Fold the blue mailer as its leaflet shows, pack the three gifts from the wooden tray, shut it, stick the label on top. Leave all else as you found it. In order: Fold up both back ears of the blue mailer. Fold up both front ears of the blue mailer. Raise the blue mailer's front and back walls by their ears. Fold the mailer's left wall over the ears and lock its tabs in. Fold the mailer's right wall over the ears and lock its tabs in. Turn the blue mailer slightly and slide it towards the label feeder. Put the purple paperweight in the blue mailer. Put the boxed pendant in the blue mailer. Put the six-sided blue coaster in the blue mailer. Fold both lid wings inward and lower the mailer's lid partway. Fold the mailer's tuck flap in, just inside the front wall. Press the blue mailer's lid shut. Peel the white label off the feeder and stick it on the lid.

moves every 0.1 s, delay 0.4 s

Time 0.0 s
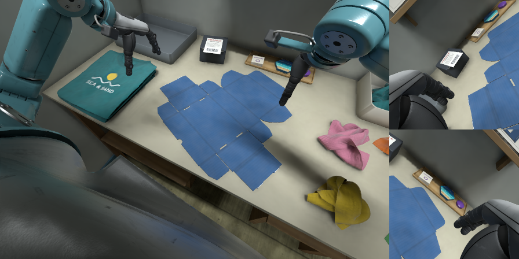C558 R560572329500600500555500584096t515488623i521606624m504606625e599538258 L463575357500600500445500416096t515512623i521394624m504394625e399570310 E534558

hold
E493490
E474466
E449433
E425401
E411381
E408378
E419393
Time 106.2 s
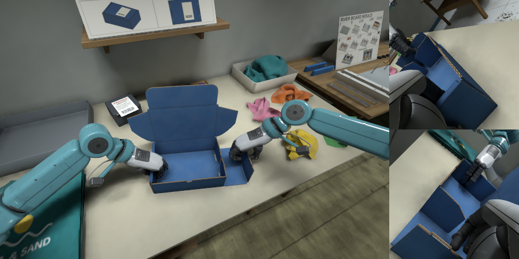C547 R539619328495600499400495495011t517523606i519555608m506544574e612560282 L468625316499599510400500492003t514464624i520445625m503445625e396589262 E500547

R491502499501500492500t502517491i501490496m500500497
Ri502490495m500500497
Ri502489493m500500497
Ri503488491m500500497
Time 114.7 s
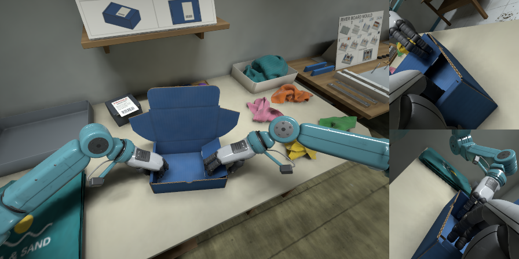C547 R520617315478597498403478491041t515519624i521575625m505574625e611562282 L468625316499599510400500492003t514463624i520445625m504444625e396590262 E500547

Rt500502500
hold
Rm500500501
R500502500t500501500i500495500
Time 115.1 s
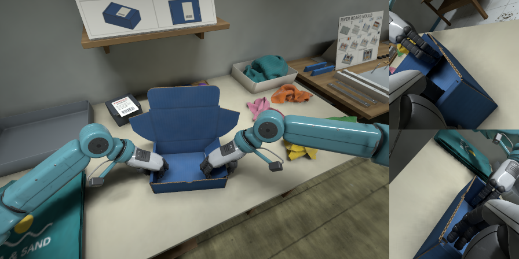C547 R519620315500600500400500490041t515519624i521575625m505574625e605558289 L468625316499599510400500492003t514463624i520445625m504444625e396590262 E500547

R501504500
R502506500i500501500m500499499
R503506501t501512498i500496499m500496498
R504506501499500500500t500507499i500498500m500497499
R503506501497500499500t500506499i500496500m500497500
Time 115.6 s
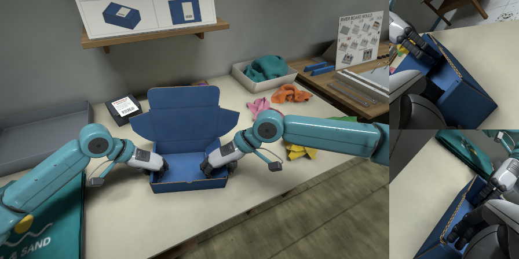C547 R519620315500600500400500490040t515519625i521573625m504574626e605558289 L468625316499599510400500492003t514463624i520445625m504444625e396590262 E500547

R503506502494500499500t500504499i500496499m500497500
R503506502491500499500t500505499i500494499m500496499
R504507503488501499500t500506499m500496499
R504507503485500498500t500506499i500494499
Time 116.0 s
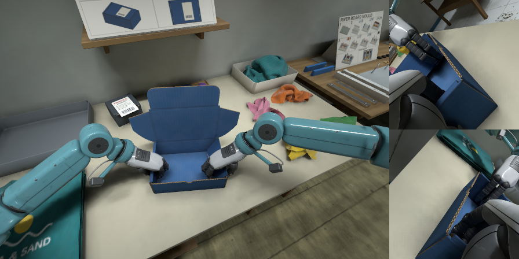C547 R521623316500600499400500490032t515525624i521572625m504572625e605559288 L468625316499599510400500492003t514463624i520445625m504444625e396590263 E500547

R504506503485500498500t500507499i500494499m500496500e485503509
R504505503486500498500t500507499i499493499m500496500
R504505502488500498500t500507499i499493499m500495500
R503505502489500498500t500507498i499492498m500494499
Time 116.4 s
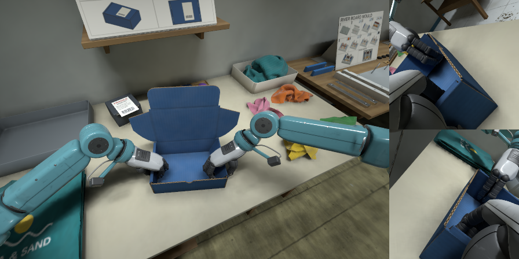C547 R522624316501599485400500491025t516529623i521568625m504569624e603560290 L468625316499599510400500492003t514463624i520445625m504444625e396590263 E500547

R503504502491500499500t500508498i500491498m501493499
R503503501493500499500t500509498i500490498
R503502501495500499500t500509498i500490497m500494499
Rt500510497i500489496m500493498
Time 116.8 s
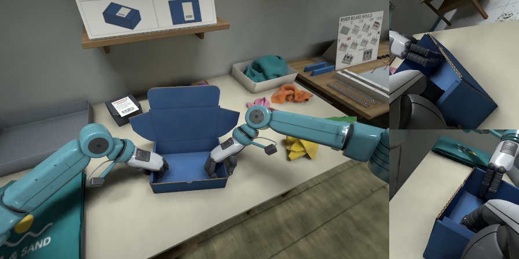C547 R523625316503594466400500491018t516533623i521566625m504567624e597562293 L468625316499599510400500492003t514463624i520445625m504444625e396590263 E500547

Rt500512496i500488496m500492498
Rt500512496i499488496
Rt500513496i499488496m500492498
Rt500514496i499487496
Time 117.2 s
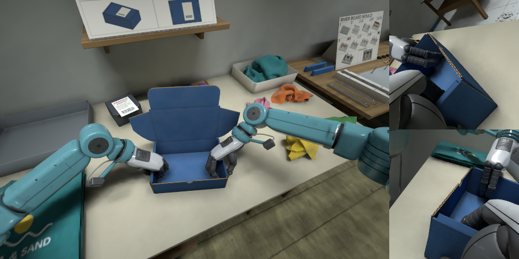C547 R523625316504591458400500491013t516535622i521563625m504564624e593564294 L468625316499599510400500492003t514463624i520445625m504444625e396590262 E500547

Rt500515494i500487495m500492497
Rt500517494i500486495m501491497
Rt500518494i499485495
Rt500518493i499484494m501491497
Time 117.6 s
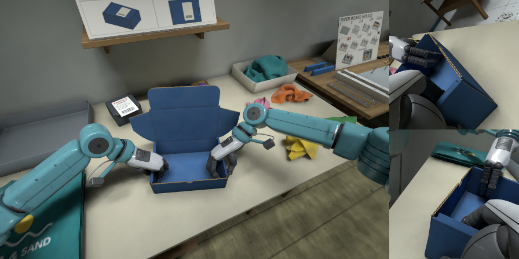C547 R523626316504591458400500491011t516536622i521561624m504562624e593564294 L468625316499599510400500492003t514463624i520445625m504444625e396590263 E500547

R500500500t500519492i499483493m500490496
Rt500521492i499483493m500490496
Lt504471486m501507496
Rt500522491i499482493m500489496
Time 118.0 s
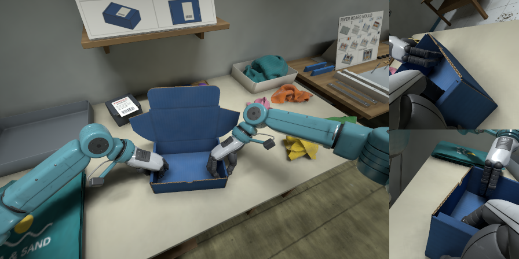C547 R523626317504591458400500491008t516537622i521560624m504561624e593564294 L468625316499599510400500492003t514463624i520445625m504444625e396590262 E500547

R500500500
R500501500497500500500t500517493i500486494m501491496
R500503501491500499500t499514495i499489495m501493497
R500504502488500499500t499511496i499490496m501494497
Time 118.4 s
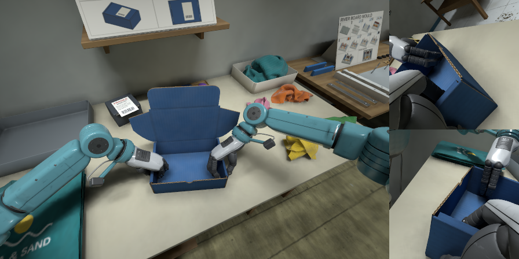C547 R524626316504591458400501491007t516538623i520559624m504560624e593564294 L468625316499599510400500492003t514463624i520445625m504444625e396590262 E500547

R500505502487500499500t498509497m500495498
R500506501489500499500t498508497i500491497
R501507500490500499500i500492497m500496499
R501508499491501498500t498508497i500493497
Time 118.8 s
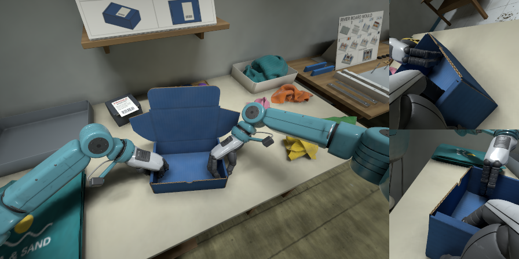C547 R524626317505587451400500491006t516538623i521559624m504559624e591564295 L468625316499599510400500492003t514462624i520444625m504444624e396590263 E500547

R502509499491501498500t501510497i500495498m500498499
R502510498491501499500
R502511498491501499500m500498500
R502512498490501499500m500499500
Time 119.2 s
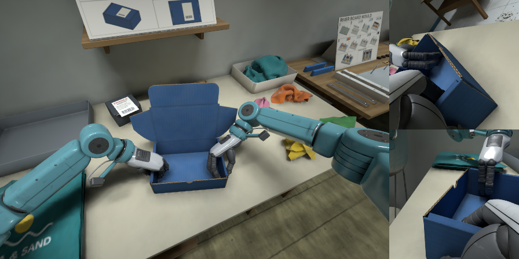C547 R523626317506580440401500490007t515536623i521558624m504558624e584567297 L468625317499599510400500492003t514462624i520444625m504444625e396590263 E500547

hold
hold
hold
Rt501506499i500498500
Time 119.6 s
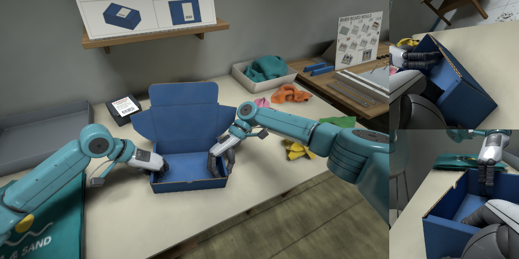C547 R523626317507578438401500489006t515536623i521556623m504557624e582567298 L468625317499599510400500492003t514462624i520444625m504444625e396590263 E500547

Rt500501500i500499500
Rt500499500i500501500m500501500
Rt500499500i500502500m500502500
R503511498491502498500t500499499i500503500m500503500
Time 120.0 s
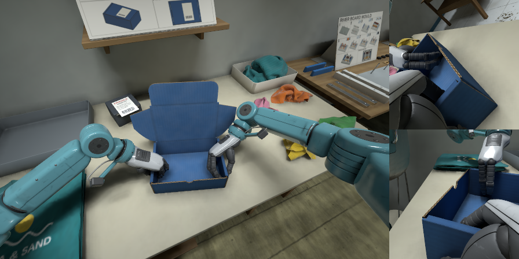C547 R523626317507578438401500489006t515535624i521556624m504557624e581567298 L468625317499599510400500492003t514462624i520444625m504444625e396590263 E500547

R504512498t500498499i500504500m500504500
R504512498491501498500t500495500i500506501m500507501
R504513498491501498500t500493500i500506501m500507501
Rt500495501i500505501m500505501
R505513498491501498500t500498501i500504501m500504502
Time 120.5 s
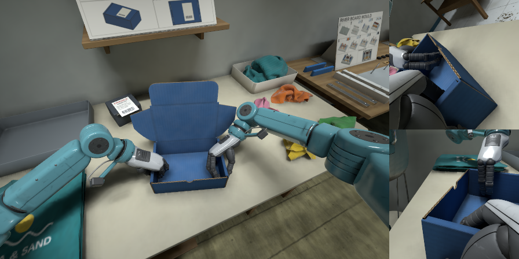C547 R523626317506577437401500490011t515532624i521558624m504559624e581568298 L468625317499599510400500492003t514462624i520444625m504444625e396590263 E500547

Rm500504502
R505512498m500505501
R504511499493502498500m500505502
R504508500497502498500m500505502
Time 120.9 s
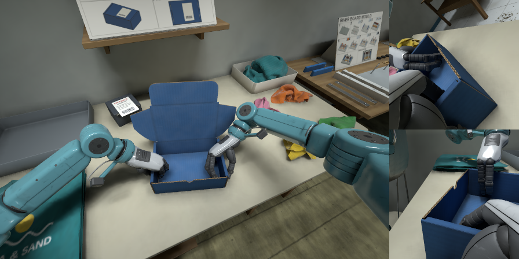C547 R523626317506577437401499490023t515527624i521564625m504564624e581568298 L468625317499599510400500492003t514462624i520444625m504444625e396590263 E500547

R503502500502501499500m499505502e509495499
R501496501507501500500
R499494501512501501500
R498494501515501502500m499501501
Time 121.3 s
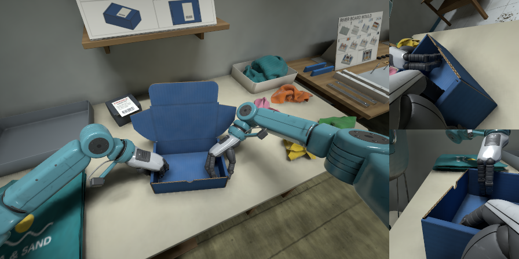C547 R523626317506578437401500490025t515526625i521567625m505566624e581568298 L468625317500599510400500492003t514462624i520444625m504444625e396590263 E500547

R500496502516501502500m500498499
R500498503517501502500m501497499
R500499503517500502500
R500500502517500501500
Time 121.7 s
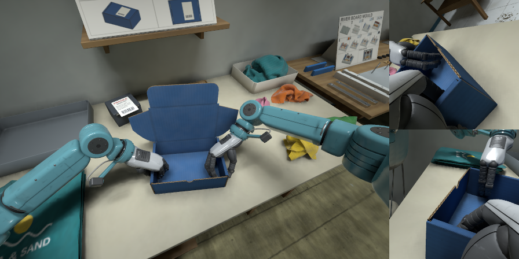C547 R523625317506585448401501490027t515526625i521567625m504570626e588564296 L468624316499600510400500492003t514462624i520444625m504444624e396590262 E500547

R500500502517500501500e516492493
R500501502518500502500
R500501502517500502500
R500502502516500502500
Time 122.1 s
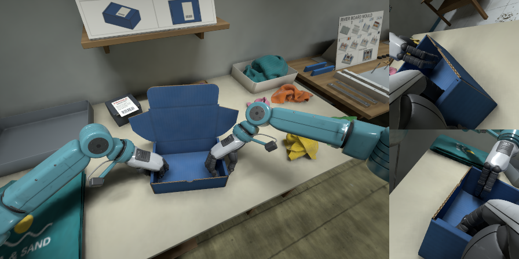C547 R523624319503595470400501491026t515526625i521567625m504568626e597562293 L468625316499600510400500492003t514462624i520444625m504444624e396590262 E500547

R500502502514500501500
R500501501510500501500
R499500501505499501500
hold
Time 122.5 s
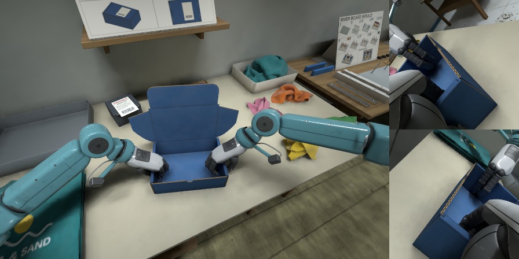C547 R523624321501600497400501491026t515526625i521567625m504568625e603559290 L468625316499600510400500492003t514462624i520444625m504444624e396590262 E500547

R500501501500500500500
hold
hold
hold
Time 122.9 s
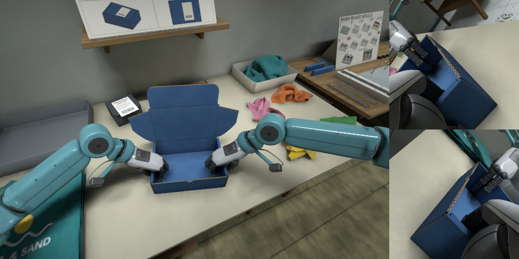C547 R523625322499600510400500491026t515526625i521567625m504568625e606559288 L468625316499600510400500492003t514462624i520444625m504444624e396590262 E500547

Rt500503500i500497500m500497500 L500501500
Rt500505500i500495500m500495500 L500500500
Rt500505500i500495500m500495500
Rt500505500i500495500m500495500
Rt500505500i500495500m500495500
Rt500505500i500495500m500495500
R498500503500498500500t500503500i500494500m500494500 L498500500500498500500t503472487i499522490m500507497
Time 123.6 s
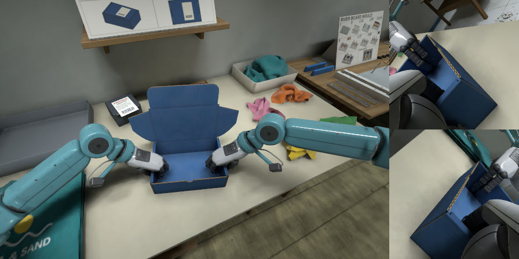C547 R523625322499600510400500491021t515529625i521564625m504565626e606559288 L468625316499600510400500492003t514462624i520444625m504444624e396590262 E500547

R495500508500496500500t500500499i500494500m500494500 L496500500500496500500
R492500513500493500500t500503499i500498499m500499499 L494500500500493500500
R489501518500490500500t501515496i500493497m500497498 L492500500500491500500i498520491
R487501521500488500500t502526490i499487493m500494496 L491500500500489500500
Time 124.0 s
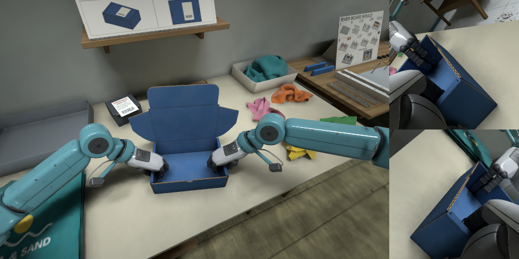C547 R523625322500600510400500491009t515534625i521558626m505558626e606559288 L468625316499600510400500492003t514462624i520444625m504444624e396590262 E500547

R484500523501488500500t503532485i499481491m500491495e470501517 L491500499500488500500
R483500523501487500500t503530486 L491500500500487500500i499522490
R482499524500487500500t504530486i501480491m501490495 L492500500500487500500
R482500523500488500500 L492500500500488500500
